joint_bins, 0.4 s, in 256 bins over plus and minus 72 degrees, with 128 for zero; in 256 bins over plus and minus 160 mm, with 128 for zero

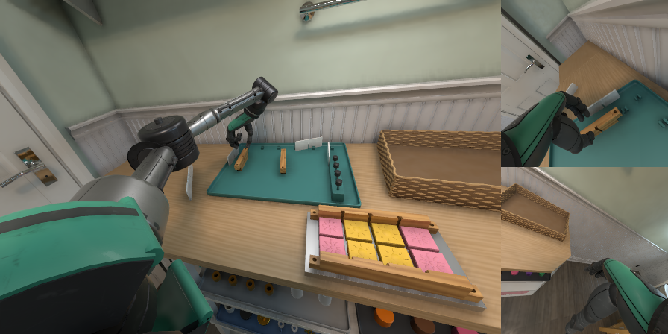R joints 92 78 -35 112 -94 103 -151, 446 -359 292, 0 0 -100, 100 0 0, 96, tips 15 -12 123, 21 106 124, 4 106 125, -13 107 122, -28 104 102. L joints 104 59 -88 57 53 -113 112, 521 595 91, -3 3 -100, 54 -84 -4, 27, tips 15 -26 124, 24 -68 125, 6 -67 125, -10 -40 66, -21 -39 60. Torso joints 190. Base. Head 48 25. Camera 150 68 396, 50 68 -54, 73 -66 -15

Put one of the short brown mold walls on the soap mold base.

128 128 128 127 127 128 127 255 128 128 128 128 128 128 128 128 128 128 128 128 128 128 128 128 127 128 127 128 128 128 71 128 128 128 128 128 128 128 128 128 128 128 128 128 128 128 128 129 127 129 128 128
